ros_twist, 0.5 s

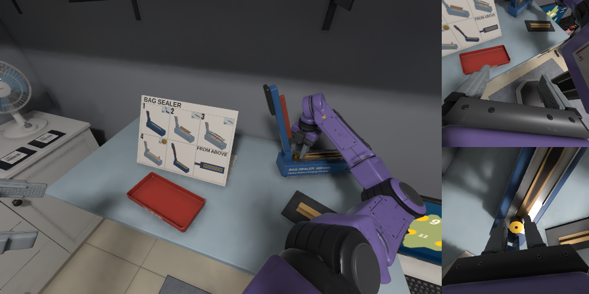R 289 -681 939, 0 0 -100, -100 9 0, 33. L 449 47 1167, -22 -75 -62, -97 26 3, 94. Base. Camera 110 -60 1452, 54 -53 -65, -71 -71 0

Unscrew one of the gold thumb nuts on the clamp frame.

right_twist: {linear: {x: -0.007, y: 0.008, z: 0.000}, angular: {x: 0.00, y: 0.00, z: -2.10}}
right_gripper: {position: 0.033}
left_twist: {linear: {x: 0.000, y: 0.000, z: 0.000}, angular: {x: 0.00, y: 0.00, z: 0.00}}
left_gripper: {position: 0.094}
cmd_vel: {linear: {x: 0.000, y: 0.000}, angular: {z: 0.000}}
